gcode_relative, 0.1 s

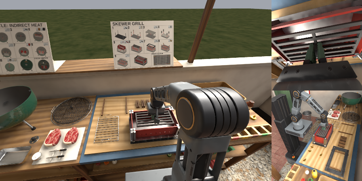R 432 4 163, -1 0 -100, -1 100 0, 10. Base. Camera 26 159 718, 77 -7 -63, -9 -100 0

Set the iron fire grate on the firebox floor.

G91 G1 X-0.3 Y0.0 Z-14.6 A0.0 B0.0 C0.0 S0.3
